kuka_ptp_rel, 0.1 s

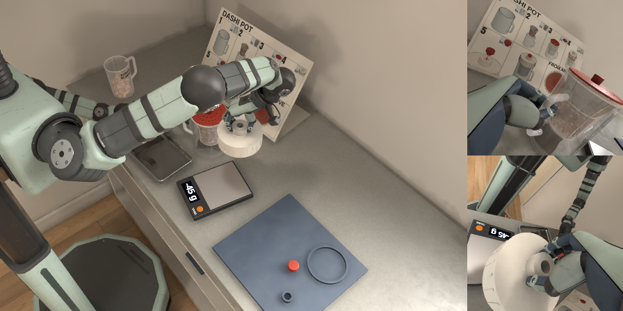R joints 130 34 16 77 27 -78 -154, 475 -312 250, 0 1 -100, -50 87 0, 35, tips 12 16 104, 18 62 105, 3 64 106, -11 57 102. L joints 27 27 109 93 -16 7 -59, 492 -71 104, 14 -98 -17, -99 -14 -1, 0, tips 12 -37 102, 18 -41 105, 3 -40 102, -11 -46 101. Torso joints 778. Base. Camera -142 -815 1130, 47 40 -78, 65 -76 0

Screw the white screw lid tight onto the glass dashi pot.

R: PTP_REL {A1 -0.59, A2 -4.27, A3 0.89, A4 -0.95, A5 -1.73, A6 -2.21, A7 -0.56}
R: GRIP(20.2)
